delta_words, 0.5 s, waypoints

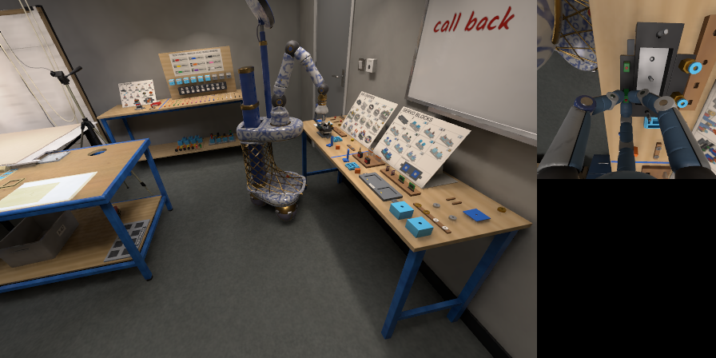R 331 581 1628, -2 100 6, 94 4 -34, 5, tips 0 -12 146, 9 5 146, -8 4 146. Base. Camera 1392, -5 53 85, 100 9 0

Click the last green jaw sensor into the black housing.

R down 7 near 1 tipaway 0 close 5t500508496i490494494m510495495 B500500500
